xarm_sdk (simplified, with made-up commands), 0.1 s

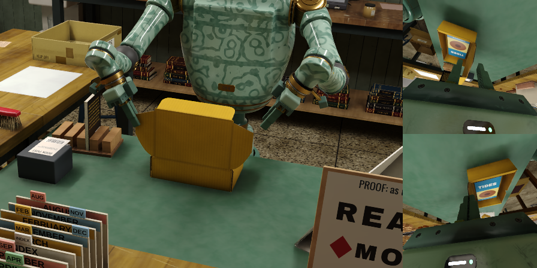R 577 -169 174, -1 50 -87, -100 1 2, 2. L 570 202 233, -4 -54 -84, 100 4 -8, 34. Base. Camera 2016 378 839, -88 -22 -41, -26 96 5
right.set_servo_cartesian([577.1, -168.9, 174.0, 178.8, 29.9, -91.1])
right.set_gripper_position(15)
left.set_servo_cartesian([569.7, 202.5, 233.4, -174.7, 32.4, 95.3])
left.set_gripper_position(261)
base.move(0.0, 0.0, 0.0)

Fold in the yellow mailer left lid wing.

right.set_servo_cartesian([577.0, -169.1, 174.5, 178.7, 29.9, -91.0])
right.set_gripper_position(0)
left.set_servo_cartesian([575.5, 201.4, 229.0, -179.3, 30.2, 90.9])
base.move(0.1, -0.1, 0.0)
